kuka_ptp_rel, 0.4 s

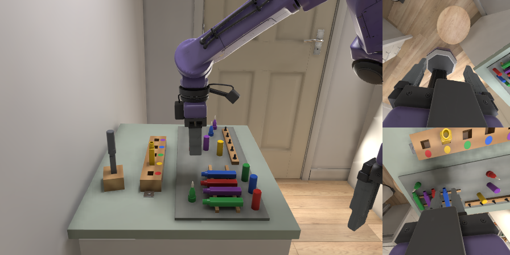R joints 133 -7 -42 101 61 -64 -6, 455 -448 94, -4 3 -100, -56 -83 0, 26. L joints 142 -4 40 91 -5 -69 67, 475 -7 165, 0 0 -100, 0 -100 0, 94. Torso joints 693. Camera 834 57 421, -54 -74 -40, -82 58 3

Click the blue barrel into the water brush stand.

R: PTP_REL {A1 -4.23, A2 4.44, A3 2.01, A4 -8.44, A5 -0.67, A6 -18.69, A7 12.73}
L: PTP_REL {A1 -0.06, A2 -0.02, A3 -0.03, A4 0.02, A5 -0.06, A6 0.11, A7 -0.03}
